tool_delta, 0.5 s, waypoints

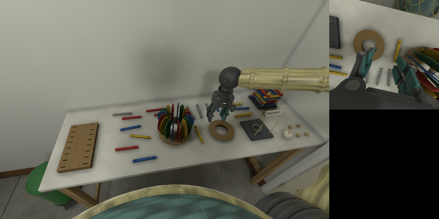R 260 578 500, 0 100 0, -100 0 -7, 58. Base. Camera 729, 0 73 69, 100 0 0

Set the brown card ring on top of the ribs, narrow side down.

R498480595501500490500 B500500500
